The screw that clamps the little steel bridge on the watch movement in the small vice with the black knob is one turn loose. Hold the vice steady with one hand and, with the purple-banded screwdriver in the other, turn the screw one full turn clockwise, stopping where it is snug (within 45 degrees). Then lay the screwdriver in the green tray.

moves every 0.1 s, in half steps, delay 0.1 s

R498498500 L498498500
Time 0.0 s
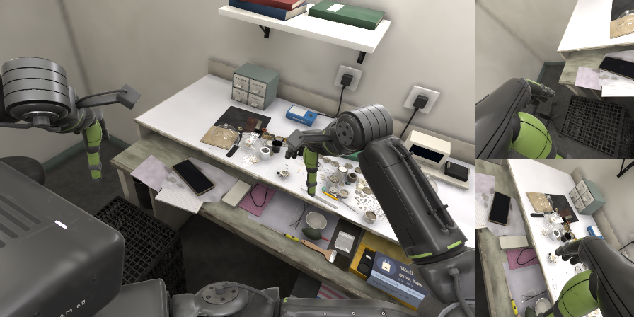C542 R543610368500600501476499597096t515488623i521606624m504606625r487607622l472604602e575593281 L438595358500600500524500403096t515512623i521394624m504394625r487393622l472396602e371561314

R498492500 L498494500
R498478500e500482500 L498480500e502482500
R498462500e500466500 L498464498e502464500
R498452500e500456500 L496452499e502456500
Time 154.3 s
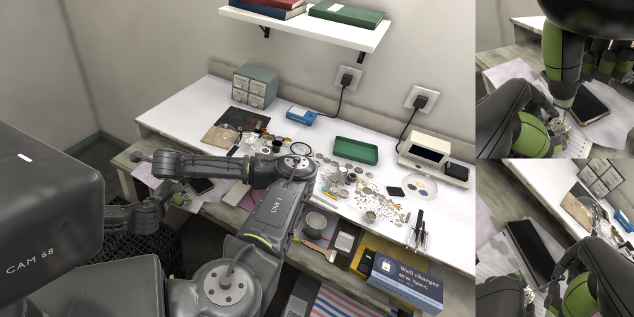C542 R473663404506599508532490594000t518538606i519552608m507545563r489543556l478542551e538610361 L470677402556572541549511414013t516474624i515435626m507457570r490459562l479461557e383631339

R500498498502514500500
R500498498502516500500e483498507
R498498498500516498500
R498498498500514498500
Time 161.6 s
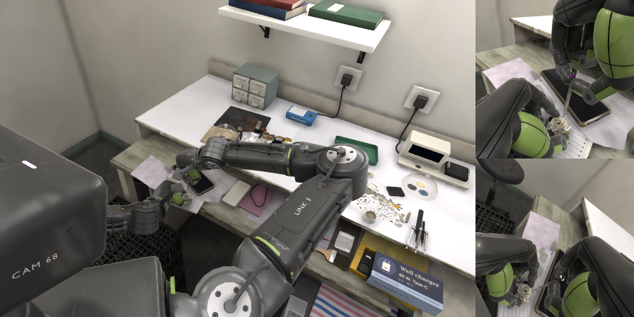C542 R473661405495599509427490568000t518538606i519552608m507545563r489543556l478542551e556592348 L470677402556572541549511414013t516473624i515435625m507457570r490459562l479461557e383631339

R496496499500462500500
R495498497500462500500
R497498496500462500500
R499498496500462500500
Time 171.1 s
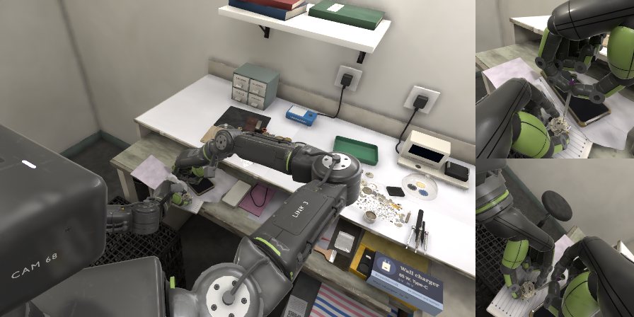C542 R472663405491599506404489528000t518538606i519552608m507545563r489543556l478542551e554598350 L470677402556572541549511414013t516473624i515435625m507457570r490459562l479461557e383631340

R497500496500510500500
R499500496500510500500
R500500498500508500500
R500500498500508500500
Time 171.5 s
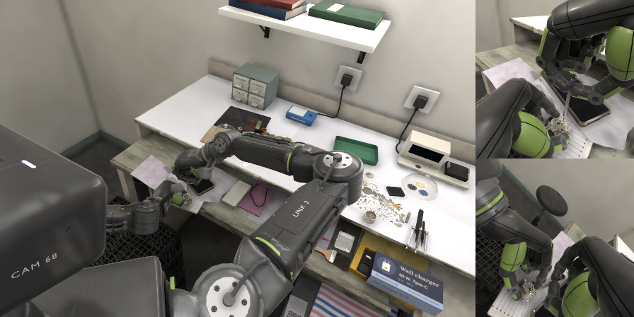C542 R472663405492599507406490534000t518538606i519552608m507545563r489543556l478542551e555596349 L470677402556572541549511414013t516473624i515435625m507457570r490459562l479461557e383631340

R500500498500510500500
R499500496500510498500
R499500496502508498500
R498500498502508500500
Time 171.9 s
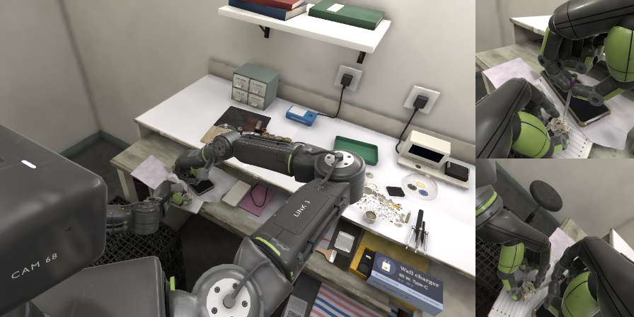C542 R472663405492599507409490540000t518538606i519552608m507545563r489543556l478542551e555595349 L470677402556572541549511414013t516473624i515435625m507457570r490459562l479461557e383631340

R498500498500510500500
R500500498500510500500
R499500496500508500500
R499500496500508498500
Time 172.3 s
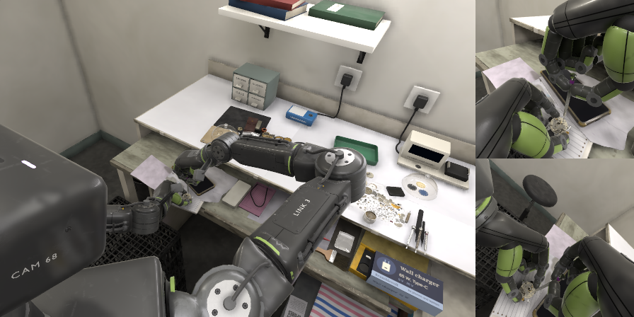C542 R472663405492599508412489546000t518538606i519552608m507545563r489543556l478542551e555594349 L470677402556572541549511414013t516473624i515435625m507457570r490459562l479461557e383631340

R500500498500510498500e500502500
R500500498500510500500
R500500498500510500500
R500500498502508500500
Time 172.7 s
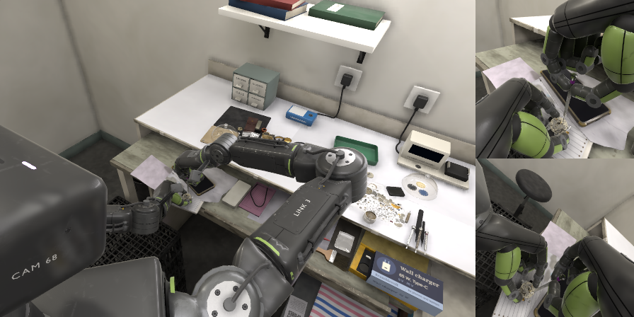C542 R472663405493599508415490551000t518538606i519552608m507545563r489543556l478542551e555594348 L470677402556572541549511414013t516473624i515435625m507457570r490459562l479461557e383631340

R498500498502508500500
R500500498500510500500
R500500498500510498500
R500500498500510498500
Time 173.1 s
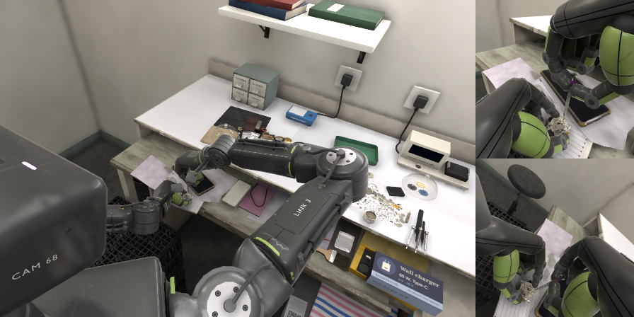C542 R472663405493599509419489558000t518538606i519552608m507545563r489543556l478542551e555593348 L470677402556572541549511414013t516473624i515435625m507457570r490459562l479461557e383631340

R498498498500510500500
R498500498500508500500
R500500498502508500500
hold
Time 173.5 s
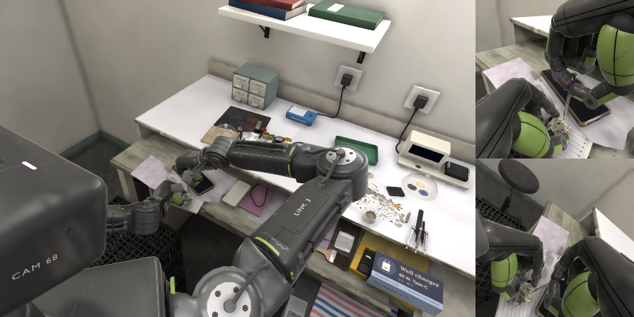C542 R472663405494599509422490562000t518537606i519552608m507545563r489543556l478542551e555593348 L470677402556572541549511414013t516473624i515435625m507457570r490459562l479461557e383631340

hold
hold
R500500498500502498500
R499500496500506498500
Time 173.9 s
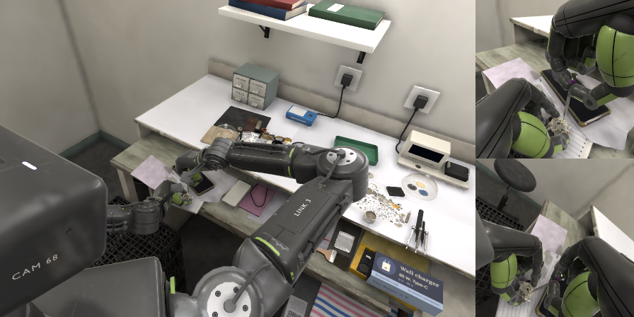C542 R472663405494599509424490564000t518538606i519552608m507545563r489543556l478542551e555593348 L470677402556572541549511414013t516473624i515435625m507457570r490459562l479461557e383631340

R497500496500508500500
R498500498500510500500
R500500498500512500500
R499500496500512500500
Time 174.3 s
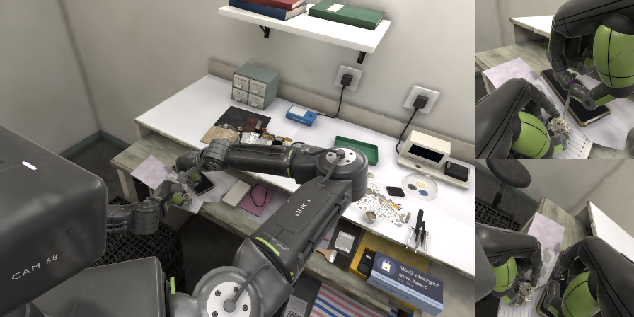C542 R472663405495599510429490570000t518538606i519552608m507545563r489543556l478542551e555593348 L470677402556572541549511414013t516473624i515435625m507457570r490459562l479461557e383631340

R499500496500512500500
R500500498500510500500
R500500498500512500500
R500498498500512500500
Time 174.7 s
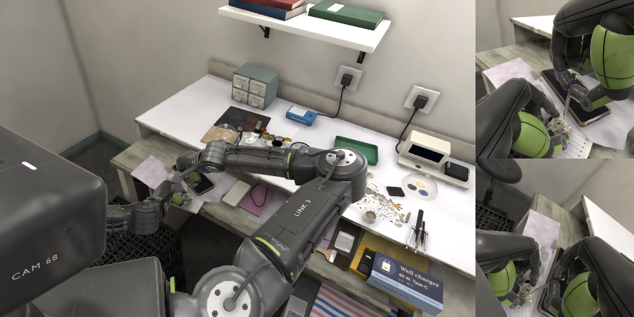C542 R472663404495599510434490575000t518538606i519552608m507545563r489543556l478542551e555594348 L470677402556572541549511414013t516473624i515435625m507457570r490459562l479461557e383631340

R500498498502512498500
R498498498502510498500
R497500496500510500500
R499500496500512500500
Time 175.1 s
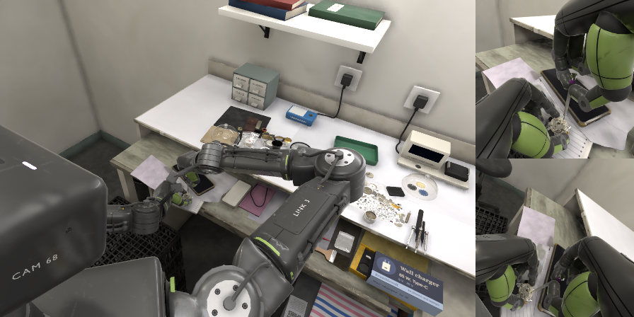C542 R472663404497599510441490580000t518537606i519552608m507545563r489543556l478542551e555594349 L470677402556572541549511414013t516473624i515435625m507457570r490459562l479461557e383631340

R500500498500512500500
R500500498500512500500
R500498498500510500500
R500498498500510500500
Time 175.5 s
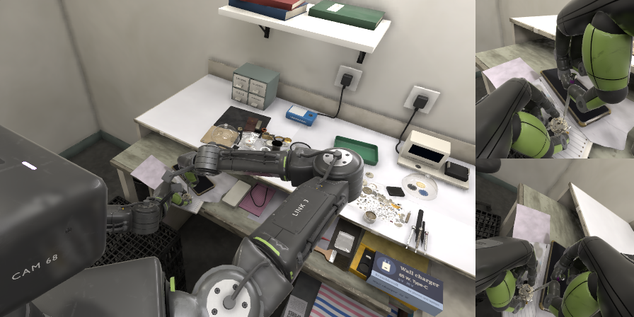C542 R473663404497599510448490585000t518537606i519552608m507545563r489543556l478542551e554595350 L470677402556572541549511414013t516473624i515435625m507457570r490459562l479461557e383631340

R500498498500512500500
R500500498502512500500
R497500496502512498500
R497498496500510498500
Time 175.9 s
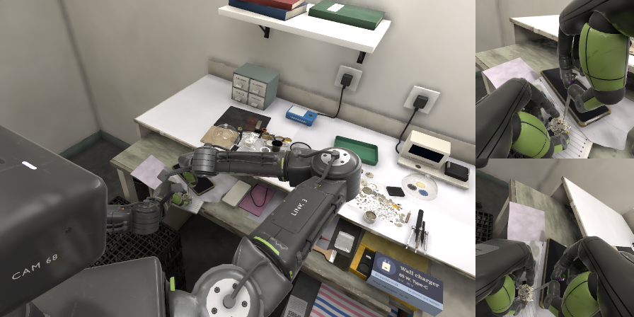C542 R473663404498599511455489589000t518537606i519552608m507545563r489543556l478542551e554595350 L470677402556572541549511414013t516473624i515435625m507457570r490459562l479461557e383631340

R500498498500510500500
R500500498500512500500
R499500496500512500500
R500498498500510500500
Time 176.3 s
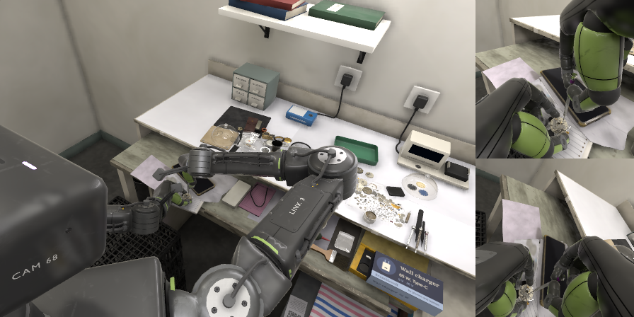C542 R473663404499599511463490592000t518538606i519552608m507545563r489543556l478542551e552596351 L470677402556572541549511414013t516473624i515435625m507457570r490459562l479461557e383631340

R500498498500510500500
R498498498500512500500
R500500498500512500500
R500500498502510500500
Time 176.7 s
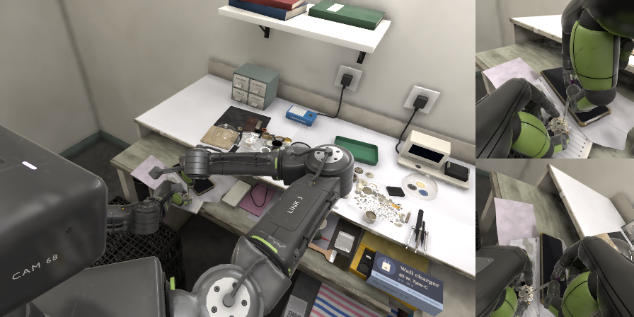C542 R473663404500599510471490595000t518537606i519552608m507545563r489543556l478542551e551596353 L470677402556572541549511414013t516473624i515435625m507457570r490459562l479461557e383631340

R499498496502510498500e487496509
R497498496500512498500
R498498498500512500500
R500500498500510500500
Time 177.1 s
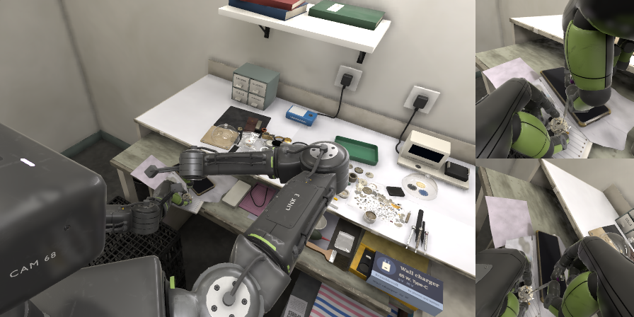C542 R473663404501599511479490597000t518538606i519552608m507545563r489543556l478542551e549595354 L470677402556572541549511414013t516473624i515435625m507457570r490459562l479461557e383631340

R499498496500510500500
R499498496500510500500
hold
R498498498500502500500
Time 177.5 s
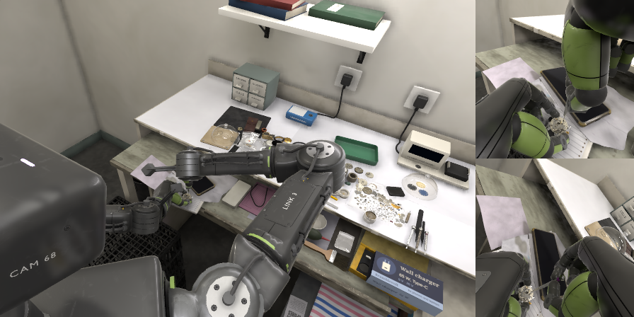C542 R473663404502599510486490598000t518538606i519552608m507545563r489543556l478542551e547595355 L470677402556572541549511414013t516473624i515435625m507457570r490459562l479461557e383631340

hold
hold
R500500498500504500500
R500500498500506500500
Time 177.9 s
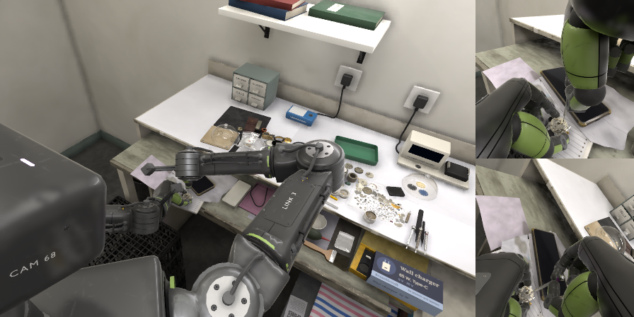C542 R473663404502599510487490599000t518538606i519552608m507545563r489543556l478542551e547595355 L470677402556572541549511414013t516473624i515435625m507457570r490459562l479461557e383631340

R500498498502510500500
R498498498502512500500
R498498498500514500500t500505498
R500498498500514498500
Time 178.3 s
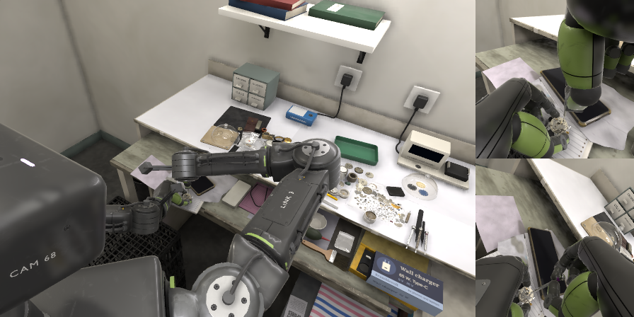C542 R473663404502599511494490599000t518538606i519552608m507545563r489543556l478542551e546596357 L470677402556572541549511414013t516473624i515435625m507457570r490459562l479461557e383631340

R499498496500514498500e484496509
R497498496500514500500
R500498498500514500500
R500498498500512500500
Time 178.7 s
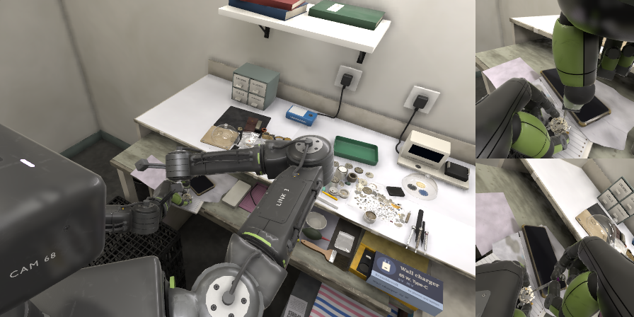C542 R473663404504599510506490599000t518538606i519552608m507545563r489543556l478542551e542595359 L470677402556572541549511414013t516473624i515435625m507457570r490459562l479461557e383631340

R500498498500512500500
R500498498500514500500
R498498498500514500500
R497498496502514500500
